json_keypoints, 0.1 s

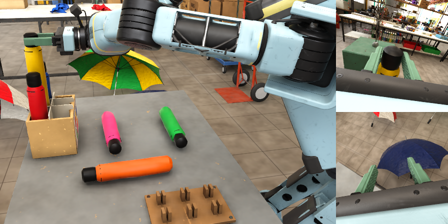R 665 -395 321, 73 -23 -64, -29 -96 2, 65. L 777 237 335, 83 56 1, 56 -83 0, 42. Base. Camera 81 968 548, 33 -85 -42, -93 -36 1
{"right": {"points": [577.7, -367.1, 398.1, 677.5, -354.7, 320.2, 652.9, -435.7, 321.7]}, "left": {"points": [677.4, 170.1, 333.7, 794.3, 211.3, 335.4, 759.6, 262.8, 335.2]}, "base": [0.0, 0.0, 0.000]}

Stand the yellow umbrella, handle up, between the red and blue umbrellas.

{"right": {"points": [577.5, -367.1, 398.8, 677.5, -354.8, 321.0, 652.8, -435.7, 322.5]}, "left": {"points": [677.4, 170.0, 298.6, 791.5, 215.4, 300.4, 762.3, 258.7, 300.2]}}
